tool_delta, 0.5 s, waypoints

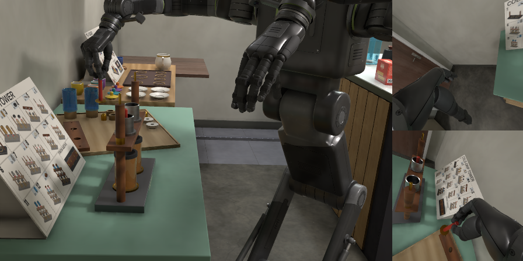R -279 263 1293, 0 100 0, -53 0 -85, 2, tips 15 36 124, 24 52 126, 6 54 125, -10 42 56, -22 41 51. L 121 183 754, 0 100 0, 69 0 72, 96, tips 15 12 123, 21 -106 124, 4 -106 125, -13 -107 122, -28 -104 102. Base. Camera 528, 1 31 95, 100 -4 0

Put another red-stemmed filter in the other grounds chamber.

R663582430500500500498t500510497i499494498m500496498r500500500l500500500 L500499500 B500500500
